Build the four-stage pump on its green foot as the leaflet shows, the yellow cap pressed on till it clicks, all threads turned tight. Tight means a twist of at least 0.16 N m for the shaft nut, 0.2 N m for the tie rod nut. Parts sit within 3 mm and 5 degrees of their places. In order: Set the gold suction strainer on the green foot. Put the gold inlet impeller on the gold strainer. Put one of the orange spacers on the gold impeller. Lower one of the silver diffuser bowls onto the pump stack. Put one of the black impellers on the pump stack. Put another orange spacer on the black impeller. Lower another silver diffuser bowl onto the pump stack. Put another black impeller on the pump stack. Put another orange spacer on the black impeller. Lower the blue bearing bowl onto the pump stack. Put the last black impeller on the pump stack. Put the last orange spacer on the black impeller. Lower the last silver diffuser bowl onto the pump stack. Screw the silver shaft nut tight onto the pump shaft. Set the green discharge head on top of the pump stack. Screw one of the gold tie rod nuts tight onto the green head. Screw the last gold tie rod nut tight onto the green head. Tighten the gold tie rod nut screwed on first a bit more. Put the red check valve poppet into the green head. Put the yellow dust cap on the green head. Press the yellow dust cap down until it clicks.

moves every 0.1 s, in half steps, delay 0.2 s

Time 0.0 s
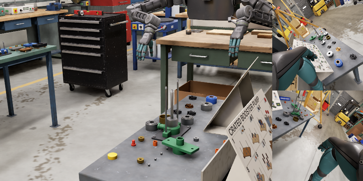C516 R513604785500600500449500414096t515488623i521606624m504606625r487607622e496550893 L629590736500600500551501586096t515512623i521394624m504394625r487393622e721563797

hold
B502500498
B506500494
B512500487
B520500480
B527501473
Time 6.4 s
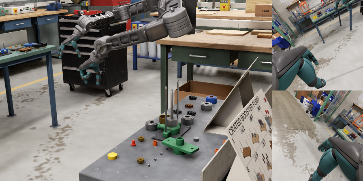C516 R396605801500600500400500497096t515488623i521606624m504606625r487607622e478550873 L446611675506599513589500455033t516487625i516421626m506456573r490460565e540535619

L553528491510538494500
L553524493510538492500
L555522493510538492500
L555522492508538492500
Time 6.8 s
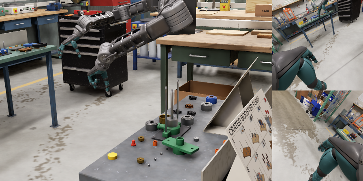C516 R396605801500600500400500497096t515488623i521606624m504606625r487607622e478550873 L455617673513598516577500436046t515495625i515411626m506457574r490460566e540530619

L555520490508538492500
L555518490506536489500
L555516490505536489500
L555516490505538489500
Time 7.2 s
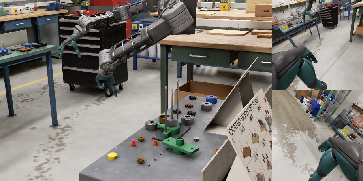C516 R396605801500600500400500497096t515488623i521606624m504606625r487607622e478550873 L468622671525595517555501417047t515496624i515411626m506456574r490459566e541532619

L555516490505538489500
L557514490503538488500
L558512488503536488500
L558512486502536490500
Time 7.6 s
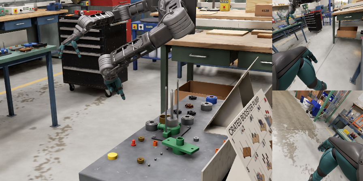C516 R396604801500600500400500497096t515488623i521606624m504606625r487607622e478550873 L480625668536593512532501405047t515496624i515411626m506456574r490459566e542537620

L560512486500538490500
L562510487501538488500
L562510487501536488500
L567510486499536487500
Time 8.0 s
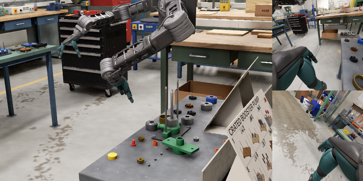C516 R396604801500600500400500497096t515488623i521606624m504606625r487607622e478550873 L492628665544590503506500400047t515496624i515411626m506456574r490459566e542540620

L571512485499538487500
L575512486498538489500
L579514484496536489500
L584516481496534489500
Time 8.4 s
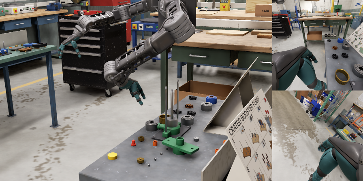C516 R396604801500600500400500497096t515488623i521606624m504606625r487607622e478550873 L506630661551586490480500402047t515496624i515411626m506456574r490459566e543541620

L584520479496532491500
L569522484497526493500
L547522490497518495500
L526516495
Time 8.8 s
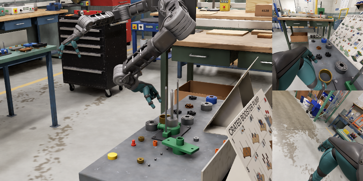C516 R396604801500600500400500497096t515488623i521606624m504606625r487607622e478550873 L523633657552581475457500410047t515496624i515411626m506456574r490459566e543537620

L510508500500504498500
hold
L498500500500500500500
hold
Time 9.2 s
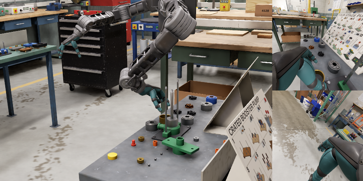C516 R396604801500600500400500497096t515488623i521606624m504606625r487607622e478550873 L529637655552580469449500414047t515496624i515411626m506456574r490459566e544538620

L500500500
L501512504
L505526507
L506534510
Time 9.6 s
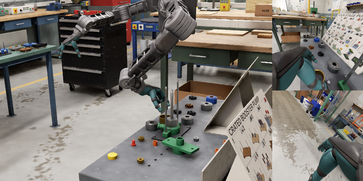C516 R396604801500600500400500497096t515488623i521606624m504606625r487607622e478550873 L529637655552580469449500414047t515496624i515411626m506456574r490459566e544538620

L504532509
L503522507
L502510502
hold
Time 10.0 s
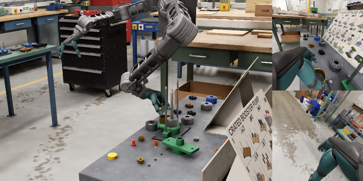C516 R396605801500600500400500497096t515488623i521606624m504606625r487607622e478550873 L530642657552580469449500414047t515496624i515411626m506456574r490459566e546545621

hold
L500522500t500498500
L500542500t500488500i500510500
L500538502
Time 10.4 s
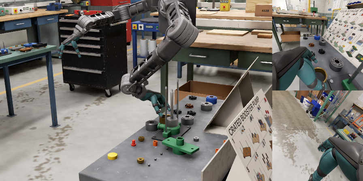C516 R396604801500600500400500497096t515488623i521606624m504606625r487607622e478550873 L530644657552580469449500414047t515496624i515411626m506456574r490459566e546546621

L500520500t500491500i500510500
Lt500499500i501500500
Lt500493499i501507499m500500497r500500498
Lt500486498i501513498r500500497
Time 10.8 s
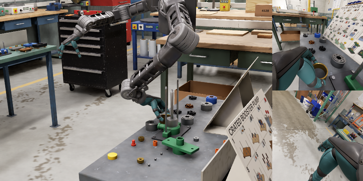C516 R396604801500600500400500497096t515488623i521606624m504606625r487607622e478550873 L530650657552580470449500414035t516488625i515418626m506456574r490459566e547553623

L500500500i501514498m500500497
L500496500t500481497i501518497m500500497r500500497
L500478500m500500497r500500497
L498454498m500500497
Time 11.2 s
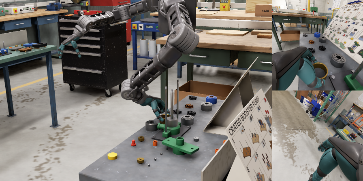C516 R396605801500600500400500497096t515488623i521606624m504606625r487607622e478550873 L530650657552580469449500414034t515486624i515419625m506456571r490459563e547553623

L494424489t502482498i502518498m500500497r500499497
L488406479
L486398468m500500497r500499497
L486398460
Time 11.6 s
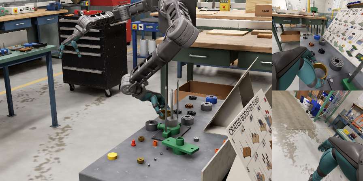C516 R396605801500600500400500497096t515488623i521606624m504606625r487607622e478550873 L530642656552580469449500414033t514486624i515419625m506456567r490459560e545544621

L487400454500498500500t502482497m500499497r500499498
L489404448
L494408441
L499412436
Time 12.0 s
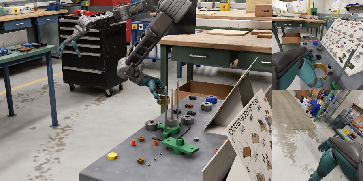C516 R396604801500600500400500497096t515488623i521606624m504606625r487607622e478550873 L527621649551580469449500414033t515486624i515419625m506456564r490458557e538516620

L509422432
L517434432
L526452438
L532472448
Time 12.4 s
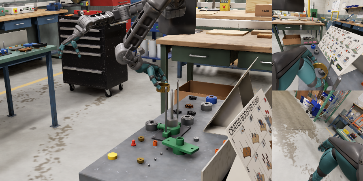C516 R396604801500600500400500497096t515488623i521606624m504606625r487607622e478550873 L527603636551580470450500414033t515486624i515419625m506455563r490457556e537495626

L535492461
L533504470
L520506484
hold
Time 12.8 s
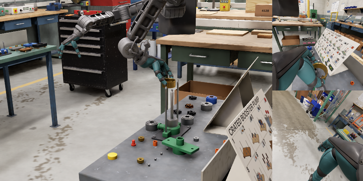C516 R396604801500600500400500497096t515488623i521606624m504606625r487607622e478550873 L533597625552580470450500414033t515486624i515419625m506455563r490457556e540487629

hold
hold
L500526500
L500554498
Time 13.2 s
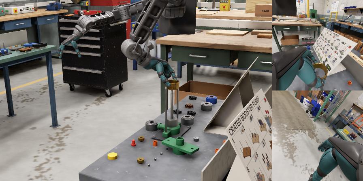C516 R396604801500600500400500497096t515488623i521606624m504606625r487607622e478550873 L535598623552580470450500414033t515486624i515419625m506455563r490457556e541487629

L500578500e486566470
L498590500e488578469
L500596500
L500596500
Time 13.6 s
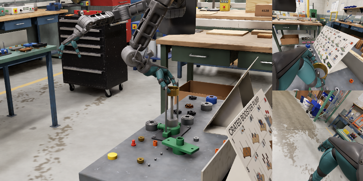C516 R396605801500600500400500497096t515488623i521606624m504606625r487607622e478550873 L535607623552580470450500414033t515486624i515419625m506455563r490457556e539495625

L500586500
L500574500
L500554500
L500538500
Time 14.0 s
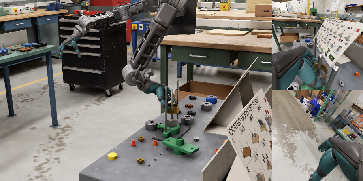C516 R396604801500600500400500497096t515488623i521606624m504606625r487607622e478550873 L535626623552580470450500414033t515486624i515419625m506455563r490457556e539514620

L498530500
L498528500
L500528500
L502524500
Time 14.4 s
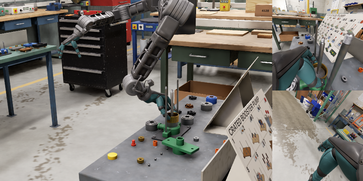C516 R396604801500600500400500497096t515488623i521606624m504606625r487607622e478550873 L535635623552580470450500414033t515486624i515419625m506455563r490457556e541524619

L500514500
hold
hold
L500502500t503482497
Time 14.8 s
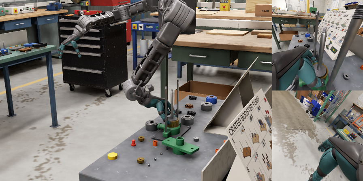C516 R396604801500600500400500497096t515488623i521606624m504606625r487607622e478550873 L535640623552580470450500414033t515486624i515419625m506455563r490457556e542530619

Lt502487498i501514498
L500500500t500495500i500505500
Lt499501500i500499500
L500498500t499503500i500497500
L498496502t500505500i500495500
L489484506t500509500i500492500m500501505r500501504
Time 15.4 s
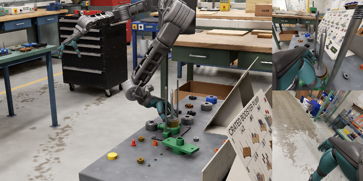C516 R396605801500600500400500497096t515488623i521606624m504606625r487607622e478550873 L535640623552580470449500414035t515487624i515418625m506455563r490457556e542530619

L479472512t500507500i500495500m500502507r500501505
L476468517t500504500i500498500m500501507r500501505
L482470527500498500500m500500506r500501505
L497478542498496498500t500499500r500501505
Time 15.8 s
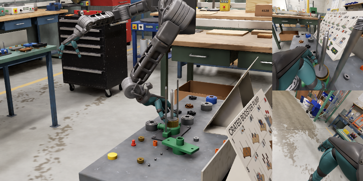C516 R396605801500600500400500497096t515488623i521606624m504606625r487607622e478550873 L533637624552580469449500414046t515495625i515411625m506457567r490458559e542528619

L512486558499494496500t500499500m500499503
L528498578499490494500
L538504590497488493500m500500501
L542508597495484493500
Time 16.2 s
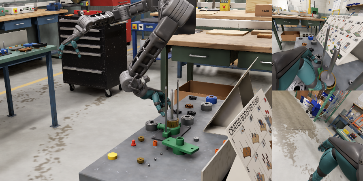C516 R396604801500600500400500497096t515488623i521606624m504606625r487607622e478550873 L532632632553579470451500413047t515495624i515411625m506457573r490460565e541524619

L544510600496482491500
L546512600498482491500
L546514600498482489500
L544514598498482489500
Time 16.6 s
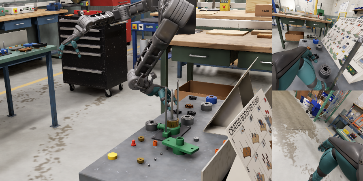C516 R396604801500600500400500497096t515488623i521606624m504606625r487607622e478550873 L541634651560575473461499408047t515495624i515411625m506456574r490460566e541526619

L542516597498482491500
L542516599498482491500
L540518599500484492500
L539520601499488494500
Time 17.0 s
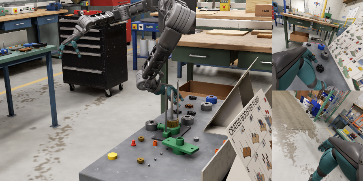C516 R396604801500600500400500497096t515488623i521606624m504606625r487607622e478550873 L550636671568570480472500404047t515495624i515411625m506457574r490460566e544534619

L538524600499490496500
L534528596
L528534586
L520534566
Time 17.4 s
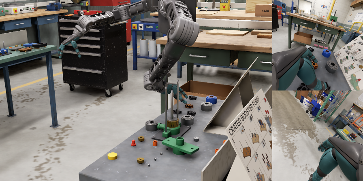C516 R396604801500600500400500497096t515488623i521606624m504606625r487607622e478550873 L559640692573567486481500402047t515495624i515411625m506457574r490460566e548547622

L513532542
L506520518
hold
hold
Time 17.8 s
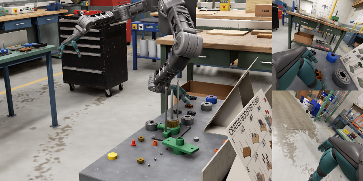C516 R396604801500600500400500497096t515488623i521606624m504606625r487607622e478550873 L564647706574566486482500402047t515495624i515411625m506457574r490460566e553561627

hold
L500518500t500495500i500506500
L500534500t500489500i500512500
L502532500t500489500i500511500
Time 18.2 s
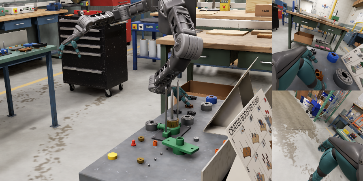C516 R396604801500600500400500497096t515488623i521606624m504606625r487607622e478550873 L564648706573567486482500402047t515495624i515411625m506457574r490460566e553562627

L500516500t500490500i500512500
Lt500491500i500505500
Lt500492500i500506500
Lt500501499i500504499
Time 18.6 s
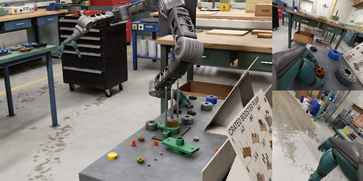C516 R396604801500600500400500497096t515488623i521606624m504606625r487607622e478550873 L565653707573566487482500402031t515485625i515422626m506457574r490460566e554566629

Lt500496499i501511498m500500498r500500498
Lt500491498i501515497m500500497r500500497
Li501510498m500500497
L500498500t500494499i500503499m500500497r500500497
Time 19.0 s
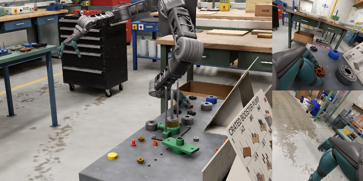C516 R396605801500600500400500497096t515488623i521606624m504606625r487607622e478550873 L565653706573567487482500402025t515482624i515428625m506457574r490460565e554566629

L500482500m500500497r500500497
L498466498t501495499i501504499m500500497
L491460486t501494499i501508499m500500497r500499497
L482464471t501492499i501510499m500500497
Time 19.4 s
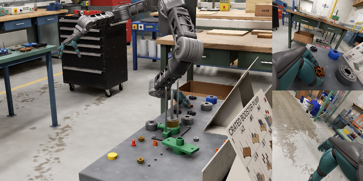C516 R396605801500600500400500497096t515488623i521606624m504606625r487607622e478550873 L565652707573567487482500402024t515482624i515428625m506457569r490459561e554565629

L466466450502502500500t500490499i501511499m500500497r500499497
L454466431502504498500t501488499i502512498m500500497
L446464417500508498500t501486498i502513497m500499498r500499498
L445464412498510500500t501485497i502515496m500499498
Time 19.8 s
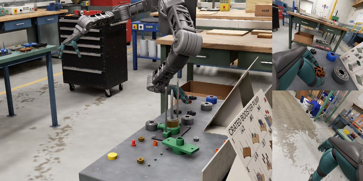C516 R396605801500600500400500497096t515488623i521606624m504606625r487607622e478550873 L561645701573567487482500402024t515482624i515429625m506457566r490458558e551557625

L448462411500512500500t501484497m500499499r500499499
L450458409500512500500
L452454410500514500500
L456452411500516500500
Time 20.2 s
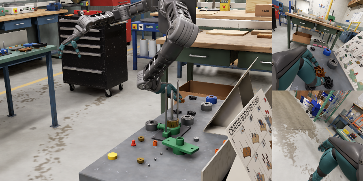C516 R396604801500600500400500497096t515488623i521606624m504606625r487607622e478550873 L551638686572567483477500403024t515482624i515429625m506456563r490457556e546545621

L460450411500516498500
L462446412498516498500
L464442412498516500500
L468438413500516500500
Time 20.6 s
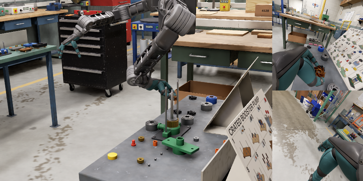C516 R396604801500600500400500497096t515488623i521606624m504606625r487607622e478550873 L540627665570567475466501406024t515481624i515429625m506455563r490457556e543532619

L474436412500516500500
L480434412498514498500
L488434413498512498500
L496438417500510500500
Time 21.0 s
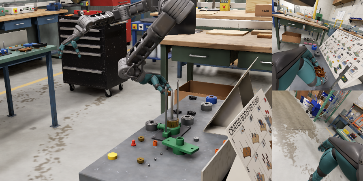C516 R396604801500600500400500497096t515488623i521606624m504606625r487607622e478550873 L533615647566567467456500410024t515481624i515429625m506455563r490457556e541519619

L505452429500508500500e495436515
L514466444
L521484460t502484497
L523496470
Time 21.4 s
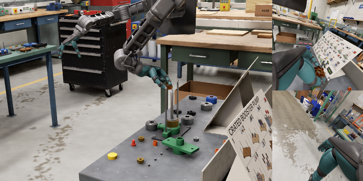C516 R396604801500600500400500497096t515488623i521606624m504606625r487607622e478550873 L531603630564567462449500414024t515481624i515429625m506455563r490457556e540505622

L516502483
hold
hold
hold
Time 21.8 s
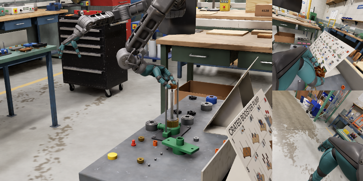C516 R396605801500600500400500497096t515488623i521606624m504606625r487607622e478550873 L535601624564567462449500414024t515481624i515429625m506455563r490457556e540500623

L500512500
L500522500
L500526502500500502500
L500526502
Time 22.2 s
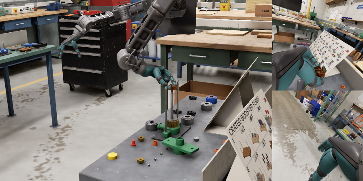C516 R396605801500600500400500497096t515488623i521606624m504606625r487607622e478550873 L535602624564567462449500414024t515481624i515429625m506455563r490457556e540501623

L500526500t502486497i501512497
L500532498t502492499i500507499
L500546500t501494499i500506499
L500564500m500500501r500500501
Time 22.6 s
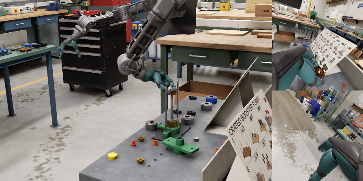C516 R396604801500600500400500497096t515488623i521606624m504606625r487607622e478550873 L535608624564567462449500414024t516481624i515429625m506455563r490457556e540506622

L500576500
L500582500t500492499i501509498
L500580500t500490499i501510498
L500574500t500493499i501507499
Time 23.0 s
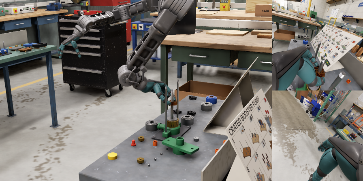C516 R396604801500600500400500497096t515488623i521606624m504606625r487607622e478550873 L535621624564567462449500414025t516482624i514428625m506455564r490457557e540518619

L500556500t500491499i501508499
L500536500t500490498i502510498m500500499r500500499
L500516500t500492499i501509499
Lt500493499i501507499
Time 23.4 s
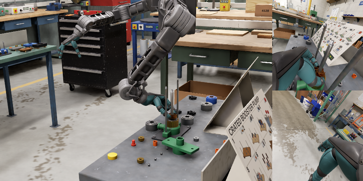C516 R396604801500600500400500497096t515488623i521606624m504606625r487607622e478550873 L535634624564567462449500414025t516482624i514429625m506455564r490457557e543535619

Lt500492499i501508499
Lt500490499i502510498
Lt500492499i501508498
L500500500t500497500i500503500
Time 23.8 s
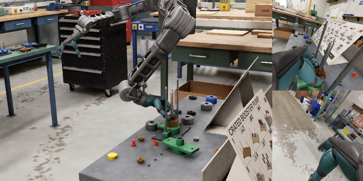C516 R396605801500600500400500497096t515488623i521606624m504606625r487607622e478550873 L535636624564567462449500414025t516482624i515429626m506455563r490457556e543537619

Lt500501500i499499500
L500498500t500503500i500497500
L498494502t500505500i500495500
L489478506t499507500i500490500m500501505r500502504
L477456511t499503500i500493500m500502507r500501505
L471428522m500501507r500501505
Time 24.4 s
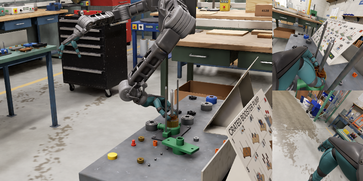C516 R396605801500600500400500497096t515488623i521606624m504606625r487607622e478550873 L535635624564567462449500414029t516485624i515425626m506455563r490457556e543536619

L469406528502500500500m500500506r500501506
L475392531503500503500i500501500
L485390532m500500503r500501504
L501394525502498502500
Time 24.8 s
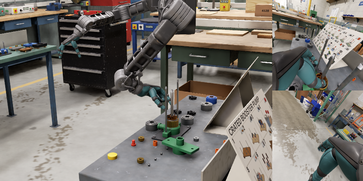C516 R396604801500600500400500497096t515488623i521606624m504606625r487607622e478550873 L530622628563567462448500414035t515488624i515418626m506457571r490459562e541526619

L515402518502498502500
L525418506503498503500
L535436497503500503500
L546456485
